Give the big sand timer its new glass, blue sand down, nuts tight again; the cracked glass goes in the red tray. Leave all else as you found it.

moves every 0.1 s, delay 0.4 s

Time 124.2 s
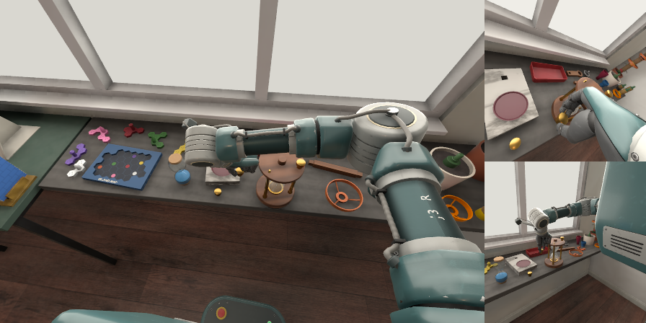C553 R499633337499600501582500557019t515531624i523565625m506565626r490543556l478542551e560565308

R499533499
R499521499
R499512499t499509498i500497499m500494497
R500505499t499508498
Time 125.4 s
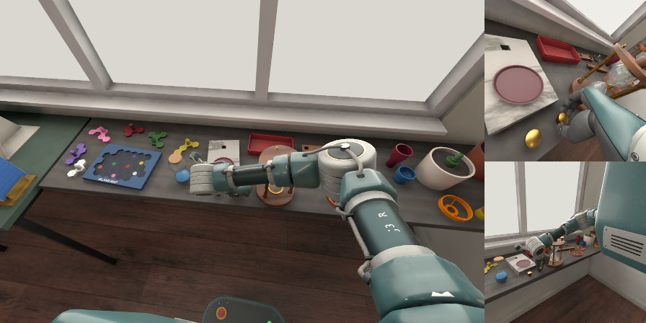C553 R497663335498600501584501555019t515531624i524564625m506564625r490543556l478542551e551583305

Rt500498500i500503500m500503500
Rt500494500i500505500m500505500r500499501l500500501
Rr500498503
Rr500499503l501498505
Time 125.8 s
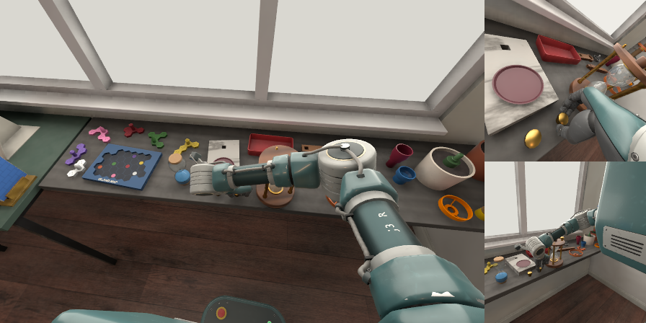C553 R497663335498600501584501555023t515528625i524566625m506566625r490543556l478542551e551583305

Rr500499506l500499504
R499498500r500499505l500499502
R499491500r500500503l500500502
R500482499r500500502
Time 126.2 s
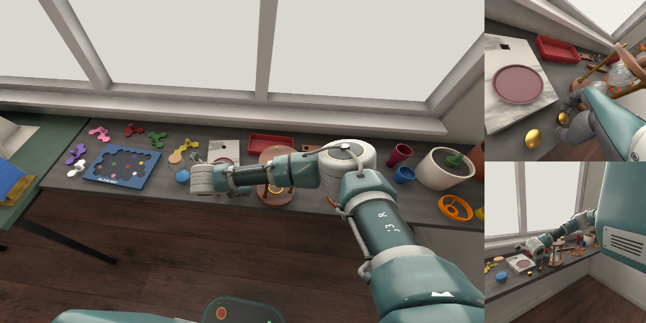C553 R497663335498600501584501555033t514523625i524571625m506571625r490542559l478541553e551584305

R500469498r500500502e506483505
R499459498l500500502e506477506
R500453499e507473506
R502451498r500499501
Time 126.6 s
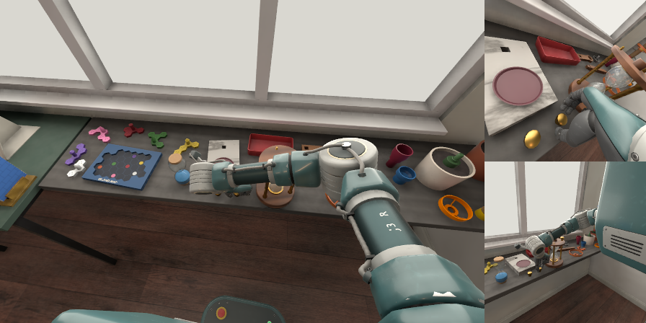C553 R497659335499600501584501555033t514523625i524571625m506571625r490541564l478540557e552582305

R504450498500504500500l501500501e508471504
R505450498500508500500e501458505
R509452498500513500500l501499501
R514455498499517500500
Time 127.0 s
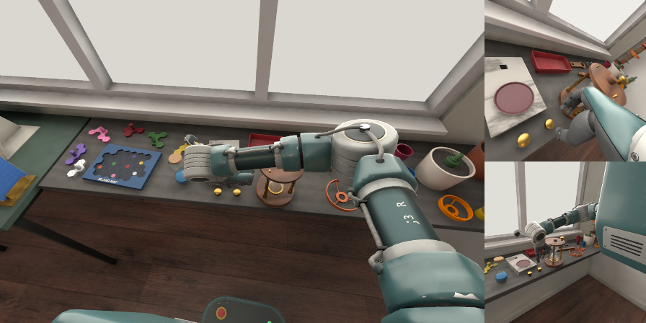C553 R498642335498600501584501555033t514523625i524571625m506571625r490541565l478540559e555573307

R523467498499519500500
R530480498500519500500
R538489497500521500500e510425490
R544492496500523500500e514426487
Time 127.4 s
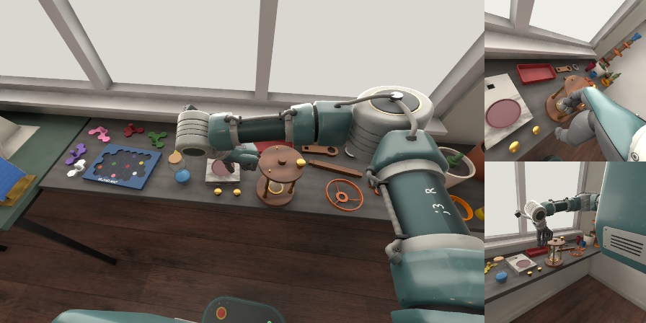C553 R502619335498600502592501538034t514523625i524571625m506571625r490540566l479539560e559557309

R550489497500526500500e525458484
R551493497499524500500e527475484
R548494498500519500500e523476484
R542496497500515500500e524486485
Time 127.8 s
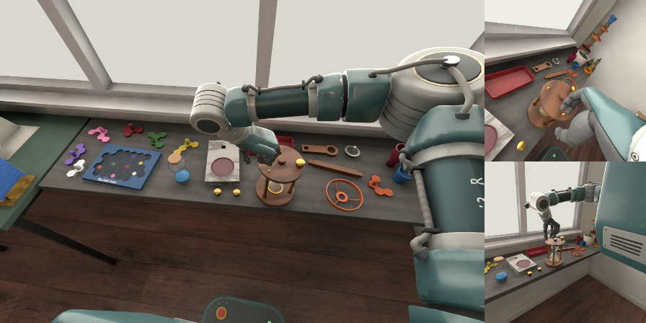C553 R518612334499600502600501508034t514523625i524571625m506571625r490540566l479539560e565536305

R530502497500510500500
R518508499500506499500
R508507500
hold
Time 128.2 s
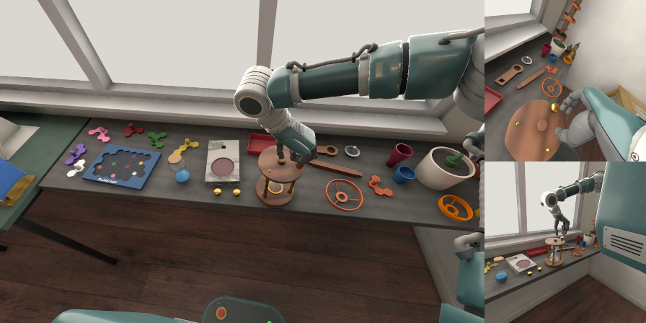C553 R539610333499600502598501478034t514523625i524571625m506571625r490540566l479539560e577528298

hold
R499499498500500500500
R499500499t501501499i500499500m500499500
R497503503t501505499i499499500l500500499
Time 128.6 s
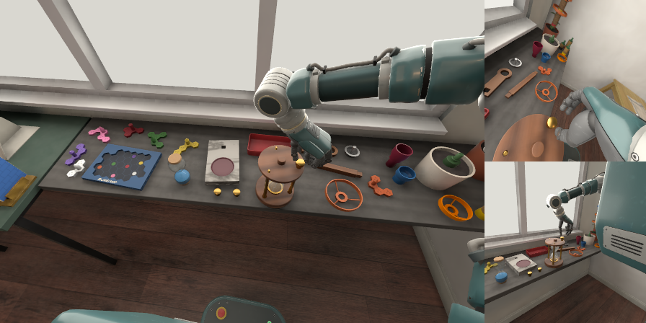C553 R544613333500600502596501473034t514523625i524571625m506571625r490540566l479539560e580529296

R495507507t500501500l500500499
R496510507t500502500
R497512504t500498500l500500501
R498512501t500499500
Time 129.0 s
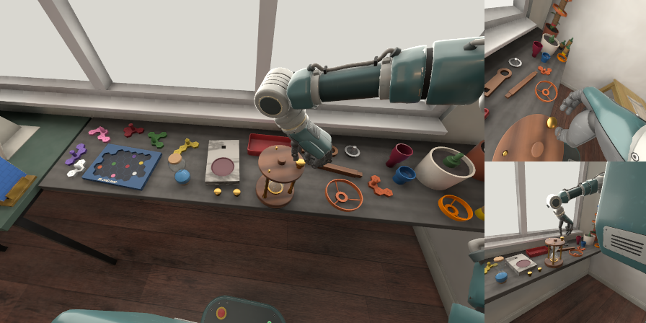C553 R544613333500600502596501473031t515524624i524570625m506570625r490540566l479539560e579529297

R499510500
R499506499
hold
hold
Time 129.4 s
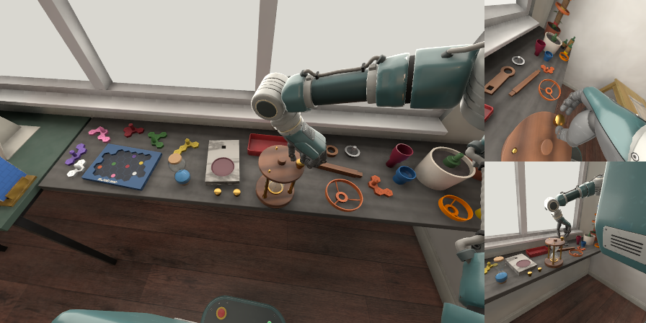C553 R543618335500600502596501473031t515524624i523570625m506570625r490540566l479539560e578533299

R499499499
hold
hold
hold
R499499499
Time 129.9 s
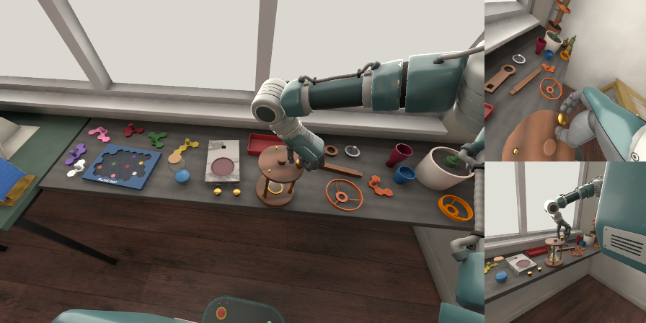C553 R543620335500600502596501473031t515524624i523570625m506570625r490540566l479539560e577534299

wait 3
Re504508500
Re510520500
Re512526500
Re510527500
Re506520500
hold
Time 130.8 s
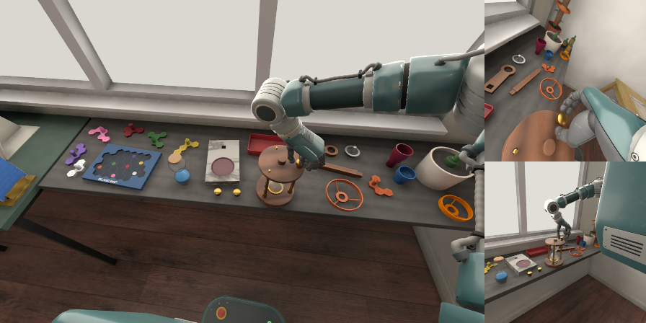C553 R543619335500600502596501473031t515524624i523570625m506570625r490540566l479539560e580537299

hold
Rt500502500i501499500m500498500
Rt500504500i501496500m500496500
R499500499500499500500m500496500
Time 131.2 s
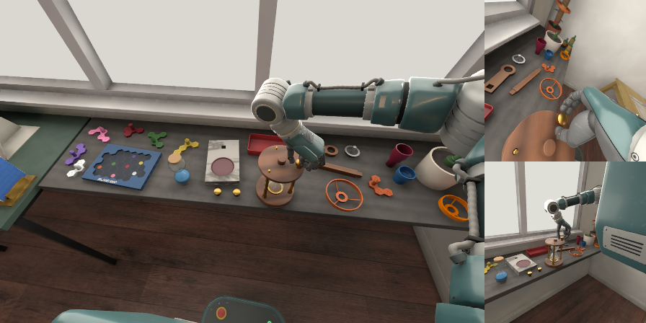C553 R543620335500600502596501473031t515524624i523570625m506570625r490540566l479539560e582545299

Rt500504500i500496500m500496500
R499500499500497500500t500503500i500496500m500496500
R499499499500494500500t500499500i500496500m500496500
R499499499500489499500i500498500m500501500
R499500499500480499500t500505499i499499500m500499499l500500499
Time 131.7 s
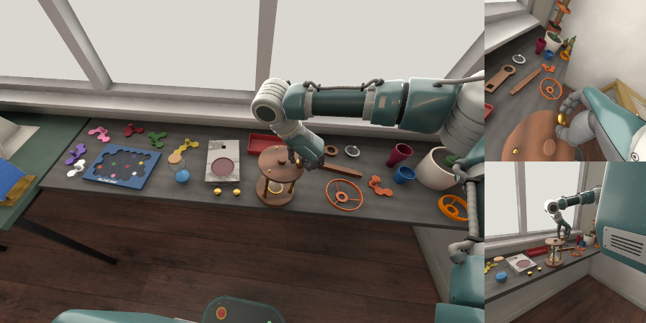C553 R543620335500600502596501474024t515527624i524566625m506566625r490540566l479539560e583545299

R499500500500471500500t501511498i499497499m500496499r500500497l500500497
R500500499500463500500t501513497i499495498m500495498l501500497
R500500499501457499500t500511497r500500497
R500501500501455499500t500511497i499494498m500495498r500500497l501501497
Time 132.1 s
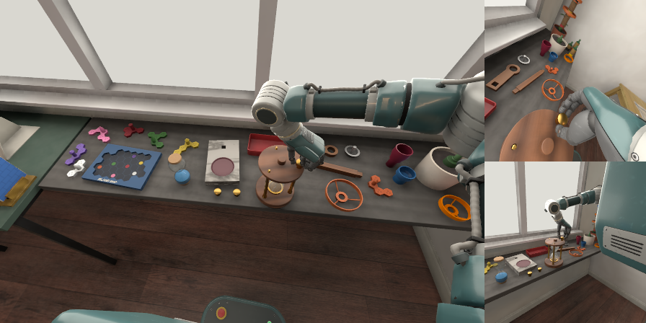C553 R543620335500600502599500487022t515527624i524564625m506564625r490540566l479539560e584544298

R500501500500455499500t500513496m500495498r500500497
R500501500500454499500t500514496i499494498m500494498r500500497l500500498
R500501500500454500500r500500497l500500498
R500500500500454500500i499494499l500500498
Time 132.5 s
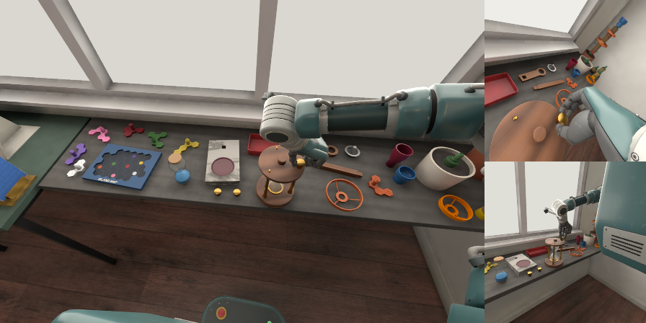C553 R543620335499600501590501543019t516530624i524564625m506563624r490540563l479539557e593541292

R500500500500454500500
R500501500501455500500t499514496r500501498l500501498
R499501500501455500500
R499501500500454500500
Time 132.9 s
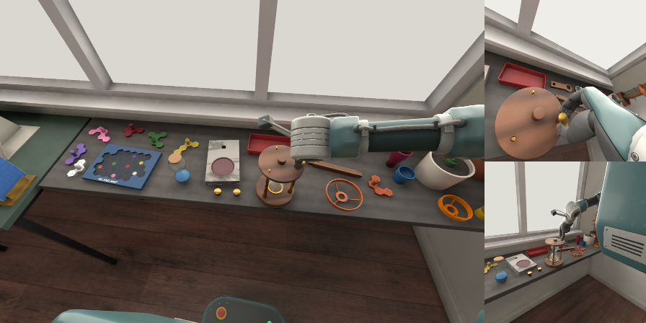C553 R543620335498600500542501591018t516530624i524563625m506562624r490539559l479540554e606541279

R499500500499456501500r499502499l500501499
R497499500496465506500
R495499500493470509500
R496500499495463505500
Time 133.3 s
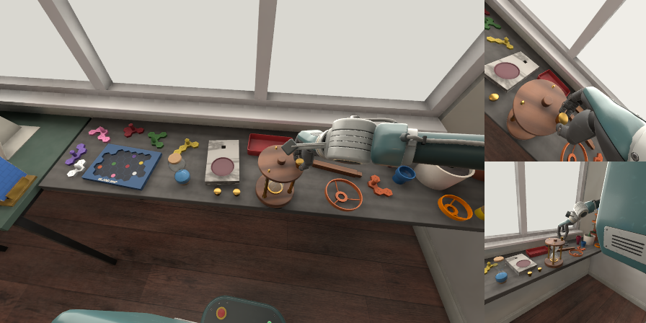C553 R543620335499600499474501597018t516530624i524564625m506563625r491540557l479541552e614540268

R498501498503449499500
R499501499510439497500
R499501500508441499500
R498501500503448500500
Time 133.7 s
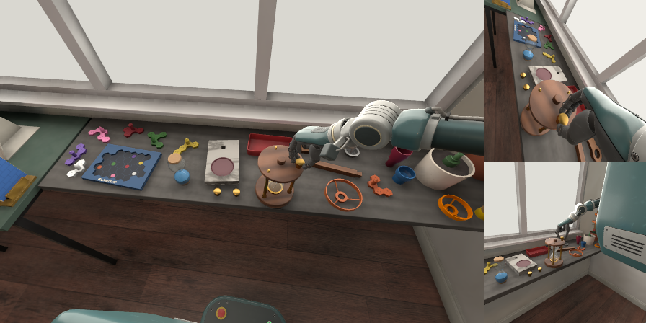C553 R542620335494599490428503570018t514529624i523563625m506563624r490542556l478542551e614543268

R498501500501452500500
R498501500500453499500
R497501499500454499500
R497501499500454499500
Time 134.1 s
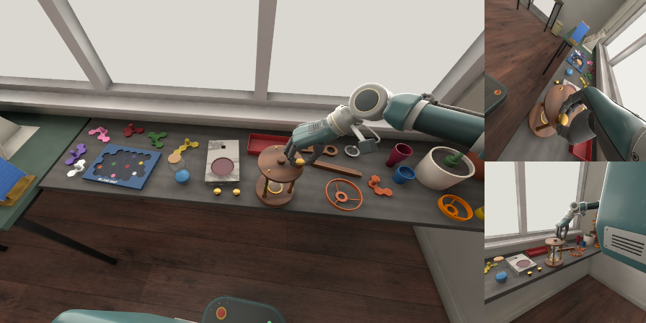C553 R543620336501600498400501494018t516530624i524563625m506563625r490542556l478542551e608554277

R497501499500454498500
R497500499500461498500
R498500499500471499500
R498500499500483499500
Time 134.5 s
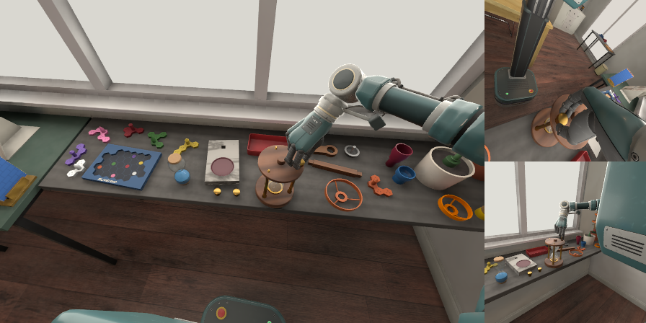C553 R543620335501600500427500432018t516530624i524563625m506562625r490542556l478542551e597557289

hold
Rt498513496r500501500
hold
Rt498511497i499495498m500496499e497497503
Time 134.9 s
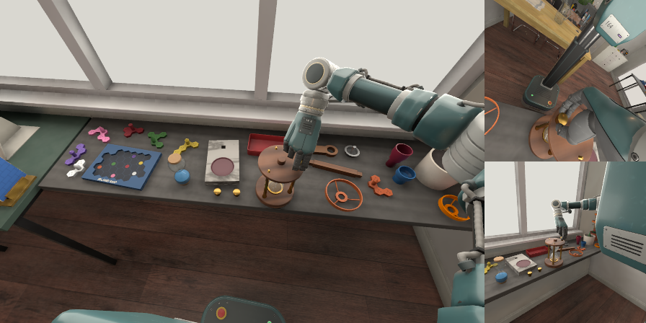C553 R543620335501600500470501405018t516530624i524564625m506562625r490542556l478542551e589557295

R498500499t499505499i500498499m500498499
R499500499500501500500t500499500i500501500m500501500r500499500
R499500499500504500500t500499500
R499500499500507499500t500498500i500502500m500502500
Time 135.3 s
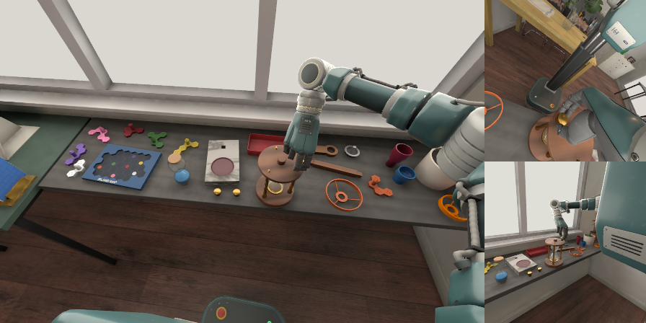C553 R543620335501600500473501404018t516530624i524563625m506562625r490543556l478542551e589556295

R499500499500516499500t500498500i500502500m500502500
R499500499500526500500t500497500i500503500m500503500
R500500499500537501500i500503500m500503500l500500501e523501482
R500499500500546501500t499499500m500503500r500498503l500499501
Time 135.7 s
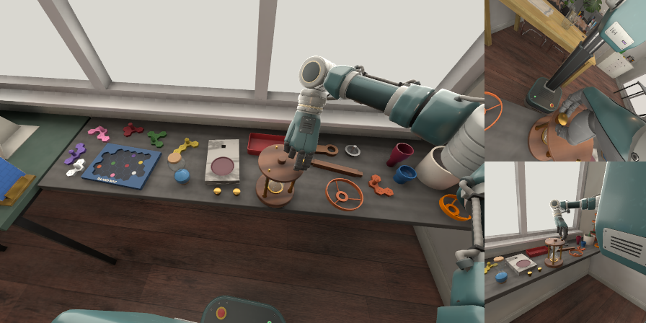C553 R543619335501600500469501405022t516528624i524565625m506564625r490542556l478542551e590555295

R500499500499550501500t499499500r500499506l501498505
R500499499499551501500r500499505l500499503e532500466
R500499499500551501500r500500503l501499505
R499499499501551500500r500500502l500499504e527491466
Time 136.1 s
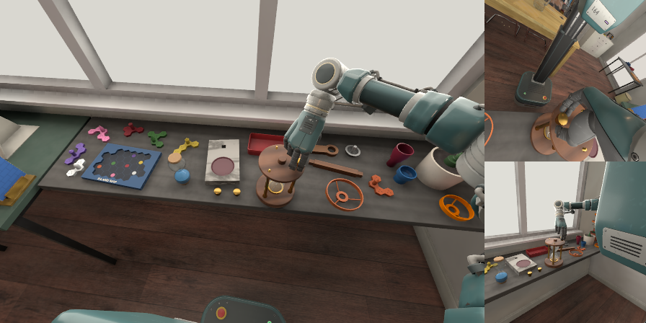C553 R543620335502600500431501428028t516525624i524568625m506567625r490542556l478542551e599557287

R499499499500548500500r500500502l501499504
R499498500500544501500r500500502e514483477
R499499500501540501500r500500502
R499500499501536500500r500500502
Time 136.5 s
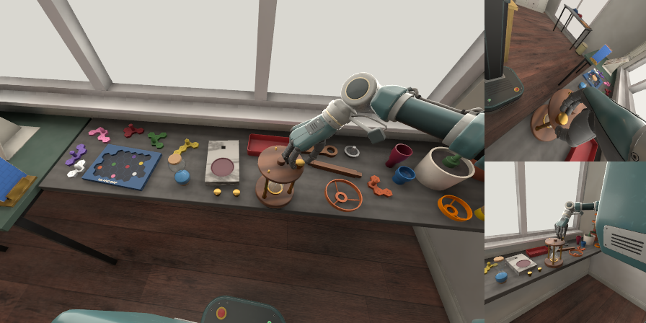C553 R543621335501600498400501496030t515524624i524569625m506569625r490540562l478540556e612556273

R499500498500533501500
R498500498499532501500e502499496
R499500499499532500500
R499500499500534500500
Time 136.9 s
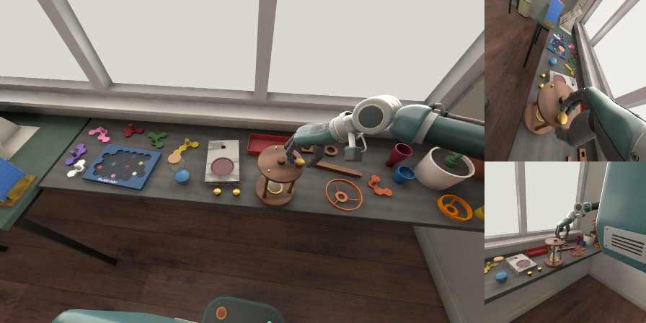C553 R543620336500600499418501557030t515524624i524569625m506569625r490540565l479539559e616548265

R498500499500536500500
R499500499500541500500
R499500500500546500500
R498499500500550500500e477505534
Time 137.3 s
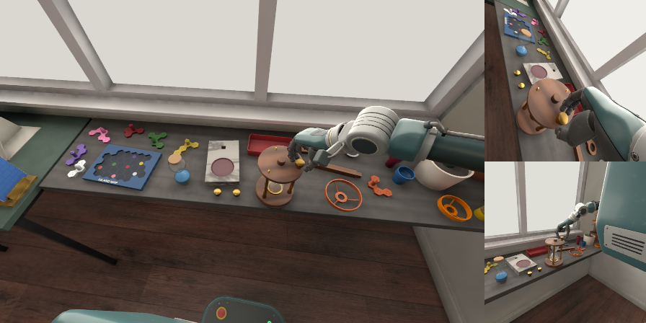C553 R543621335499600498453501589030t515524624i524569625m506569625r490540566l479539559e616549265

R498499500500551500500
R498499499500551500500e467506538
R498500498499551500500
R498500498499551500500
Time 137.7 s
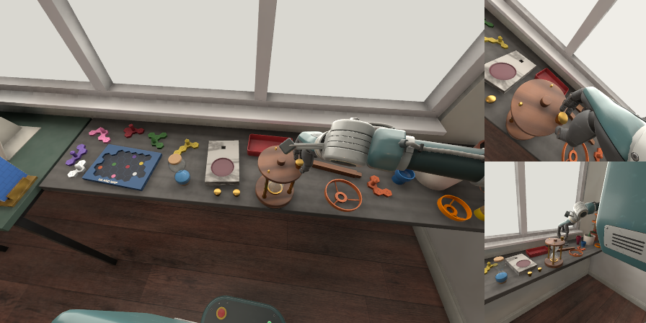C553 R543621336498600499516501599030t515524624i524569625m506569625r490540566l479539559e610552275

R498500498499552500500
R498500498499552500500
R498500499499549500500
R498499499499539500500
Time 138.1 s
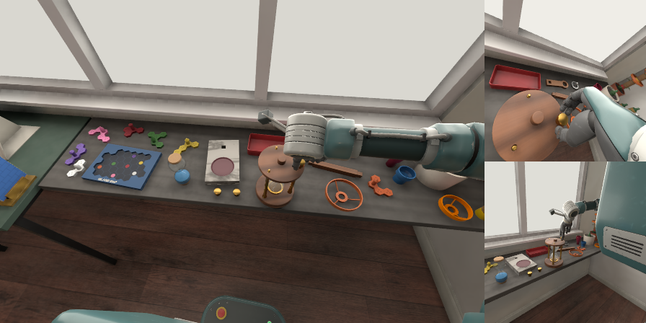C553 R543620335498600502580501561030t515524624i524569625m506569625r490540566l479539559e597556289

R499498499500528500500
R499499499500515500500
hold
hold
